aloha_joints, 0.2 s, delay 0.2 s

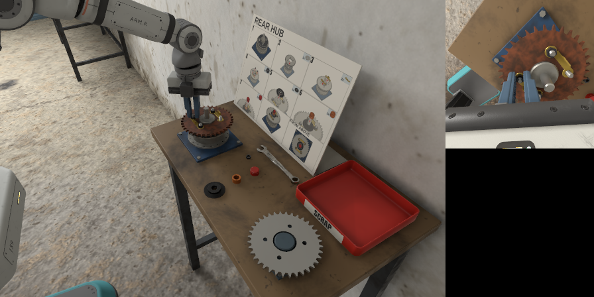R joints -14 42 79 0 60 -45, 672 154 96, 0 0 -100, 86 -51 0, 12. Torso joints 483. Base. Camera 498 -594 605, 25 72 -65, 93 -36 -4
[-0.246, 0.728, 1.379, -0.001, 1.039, -0.790, 0.11, 0.483, 0.000, 0.000, 0.000]

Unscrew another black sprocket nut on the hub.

[-0.247, 0.720, 1.396, 0.002, 1.033, -1.778, 0.00, 0.483, 0.000, 0.000, 0.000]
